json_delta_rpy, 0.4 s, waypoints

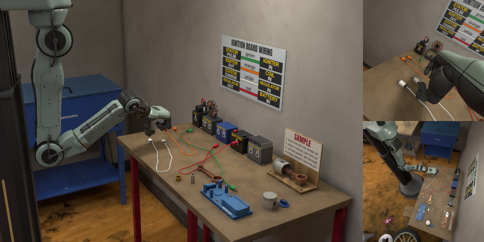R 446 171 63, 11 29 -95, 87 43 23, 15, tips 22 32 129, 23 80 130, 8 53 89, -13 49 79. Base. Camera 217 -1505 734, 18 92 -35, 98 -19 0

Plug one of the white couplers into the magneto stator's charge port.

{"arm": {"position": {"x": -17.8, "y": -1.5, "z": -12.7}, "rotation": {"roll": 3.8, "pitch": 10.4, "yaw": -10.1}, "grip": 0.14, "thumb": {"thumb_x": -0.1, "thumb_y": -0.1, "thumb_z": -1.0}, "index": {"index_x": -0.3, "index_y": 0.7, "index_z": 0.1}, "middle": {"middle_x": 0.0, "middle_y": 0.1, "middle_z": 0.2}, "ring": {"ring_x": 0.0, "ring_y": -0.3, "ring_z": -0.4}}}
